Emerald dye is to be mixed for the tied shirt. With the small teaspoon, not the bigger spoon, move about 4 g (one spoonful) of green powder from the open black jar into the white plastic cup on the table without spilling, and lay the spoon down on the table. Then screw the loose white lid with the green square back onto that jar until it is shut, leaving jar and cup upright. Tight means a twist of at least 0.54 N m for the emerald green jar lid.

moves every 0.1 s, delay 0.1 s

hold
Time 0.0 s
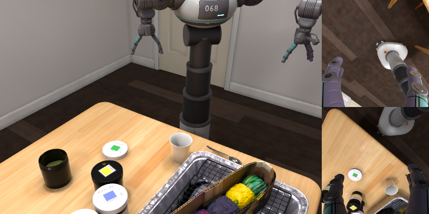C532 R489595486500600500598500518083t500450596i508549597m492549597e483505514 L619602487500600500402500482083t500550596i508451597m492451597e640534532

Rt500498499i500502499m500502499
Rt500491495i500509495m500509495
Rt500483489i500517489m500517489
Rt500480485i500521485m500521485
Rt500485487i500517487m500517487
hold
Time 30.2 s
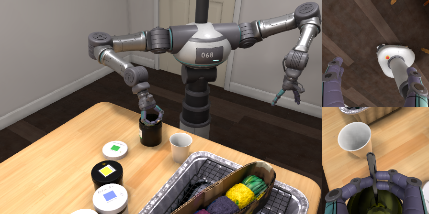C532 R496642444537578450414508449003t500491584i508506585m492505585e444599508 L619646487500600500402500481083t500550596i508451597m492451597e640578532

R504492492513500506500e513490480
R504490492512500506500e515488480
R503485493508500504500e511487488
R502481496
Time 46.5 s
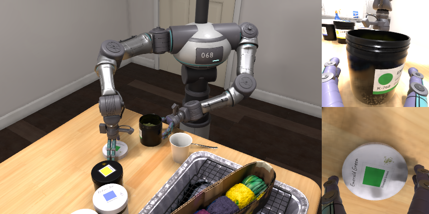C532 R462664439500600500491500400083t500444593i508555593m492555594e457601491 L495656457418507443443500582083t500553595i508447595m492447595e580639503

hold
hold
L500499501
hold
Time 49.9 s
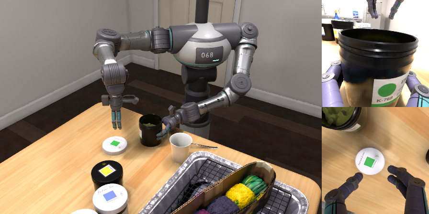C532 R467638441500600500505500400037t500475596i508524597m492524597e454591495 L493657456418507443443500582071t500541597i508458597m492458597e576639505

hold
R499501501500501500500t500498500i500502500m500502500
R498506502500503500500t500495500i500505500m500505500
R497509503500505500500t500492500i500508500m500508500
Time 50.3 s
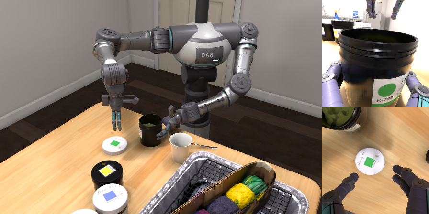C532 R466638441500600500504500400047t500470596i508529597m492529597e454591495 L493657456418507443443500582071t500541597i508458597m492458597e576639504

R496510504500506500500t500489500i500511500m500511500
R495510503500506500500t500488500i500512500m500512500
R495511503500506500500t500488500i500512500m500512500
R496511503500506500500t500489499i500511499m500511499
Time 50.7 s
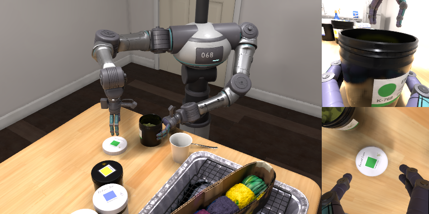C532 R465642442500600500496500400069t500459596i508540597m492540597e453593496 L493657456418507443443500582071t500541597i508458597m492458597e576639504

R496510503500506500500t500489496i500511496m500511496
R496510503500506500500t500490495i500509495m500509495
R496510503500506500500
R496510504500505500500i500504498
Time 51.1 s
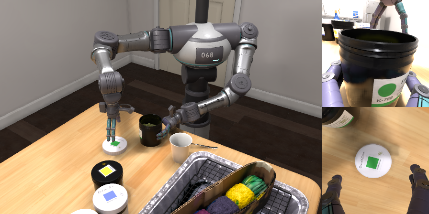C532 R463647444500600500487500401083t500446594i508553594m492553595e452595497 L493657456418507443443500582071t500541597i508458597m492458597e576639504

R496510503500505500500m500502499
R496508503500505500500
hold
hold
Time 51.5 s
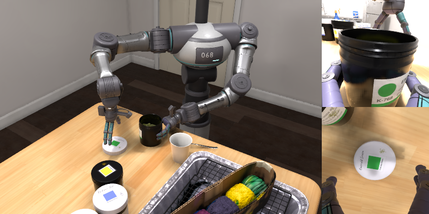C532 R461651445500600500479500402083t500442591i508557592m492557592e451596498 L493657456418507443443500582071t500541597i508458597m492458597e576639504

hold
hold
R500509499t500502501i500499501m500499501
R500519499t500504502i500497501m500498501
R501522500t500511505i500491504m500492504
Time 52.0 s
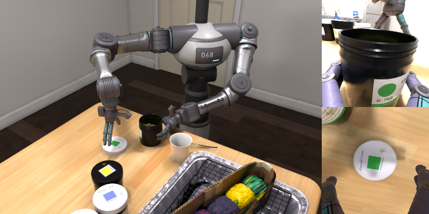C532 R461653445500600500479500402083t500442591i508557592m492557592e451597498 L493657456418507443443500582071t500541597i508458597m492458597e576639505

R500519500t500500501i500499500m500499500
R500517500i500502499
R500515500
R500509500
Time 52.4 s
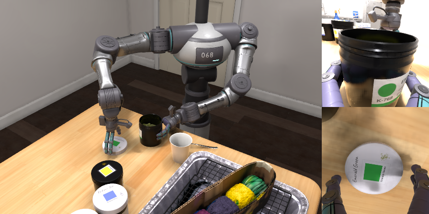C532 R461662445500600500479500402083t500445594i508553594m492554594e452599496 L493657456418507443443500582071t500541597i508458597m492458597e576639504

Rt500500499m500501500
hold
hold
hold
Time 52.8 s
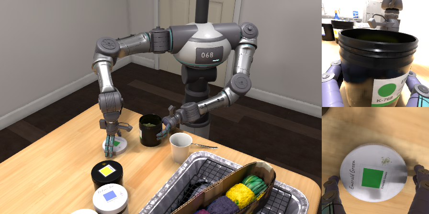C532 R461664445500600500479500402083t500444593i508555593m492556593e452600495 L493657456418507443443500582071t500541597i508458597m492458597e576639504

hold
Rt500504503i500497502m500497502
Rt500507504i500494504m500493504
Rt500510503i500491503m500490503
Rt500511501i500489502m500489502
Ri500488501m500489501
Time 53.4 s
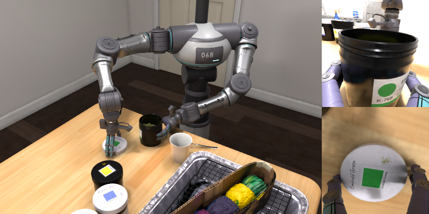C532 R461664445500600500479500402083t500450596i508551596m492550596e452600495 L493657456418507443443500582071t500541597i508458597m492458597e576639504

Rt500500501i500496501m500499501
Rt500509504i500490503m500489503
Rt500528505i500478504m500477503
Rt500541501i500468502m500467501
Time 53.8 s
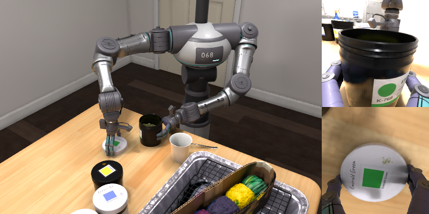C532 R461664445500600500479500402082t500452596i508545597m492545597e452600495 L493657456418507443443500582071t500541597i508458597m492458597e576639504

Rt500541500i500469501
Rt500544499i500466498m500465498
hold
Rt500543499 Lt500460493i500536496m500536496
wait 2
R500489501
R500476501499498500500
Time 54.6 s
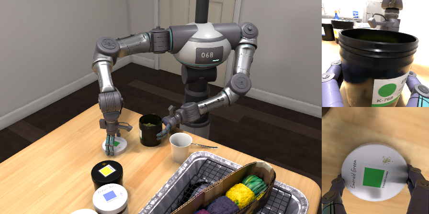C532 R461664445500600500479500402079t500454597i508543597m492543597e452600495 L493657456418507443443500582071t500541596i508459597m492459597e576639505

R501464500499494500500
R503457500500490501500
R507454502500486501500
R513456505500484500500
